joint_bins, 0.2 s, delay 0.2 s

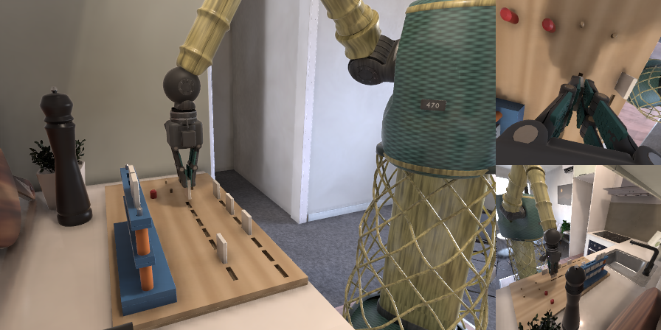R joints 136 11 -17 106 8 -29 91, 688 -449 90, 0 0 -100, -88 48 0, 7. Torso joints 730. Base. Camera 1230 186 381, -74 -60 -30, -63 78 0

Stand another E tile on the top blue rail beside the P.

131 122 131 115 126 111 137 1 128 128 128 128
